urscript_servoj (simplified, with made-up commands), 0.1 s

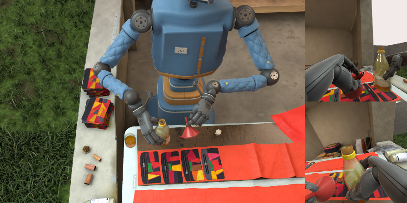R joints 39 45 -34 110 51 -48 69, 591 -165 155, 13 75 -65, 98 -17 0, 60, tips 17 8 125, 27 83 124, 6 86 124, -16 83 121. L joints 59 29 -81 115 -21 -55 116, 546 -42 163, 46 -66 -59, -84 -10 -53, 0, tips 16 -34 123, 24 -58 125, 6 -44 65, -13 -42 58. Torso joints 288. Camera 1230 -204 1283, -59 0 -81, 2 100 -2
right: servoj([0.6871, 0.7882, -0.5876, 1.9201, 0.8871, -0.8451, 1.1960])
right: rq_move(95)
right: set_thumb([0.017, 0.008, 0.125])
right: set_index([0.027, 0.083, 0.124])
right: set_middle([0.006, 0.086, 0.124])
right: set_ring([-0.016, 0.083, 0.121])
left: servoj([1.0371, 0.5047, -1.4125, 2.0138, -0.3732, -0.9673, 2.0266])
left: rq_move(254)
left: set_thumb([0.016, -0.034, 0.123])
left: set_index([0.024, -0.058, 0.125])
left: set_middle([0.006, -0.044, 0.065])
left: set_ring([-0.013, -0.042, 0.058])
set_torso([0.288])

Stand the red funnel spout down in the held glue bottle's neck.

right: servoj([0.6882, 0.7892, -0.5870, 1.9216, 0.8880, -0.8469, 1.1967])
right: rq_move(134)
right: set_thumb([0.020, 0.037, 0.121])
right: set_index([0.028, 0.068, 0.123])
right: set_middle([0.006, 0.075, 0.121])
right: set_ring([-0.018, 0.080, 0.120])
left: servoj([1.0421, 0.4736, -1.4364, 1.9951, -0.5217, -0.9782, 1.9920])
left: set_thumb([0.018, -0.040, 0.121])
left: set_index([0.024, -0.052, 0.123])
left: set_middle([0.006, -0.044, 0.066])
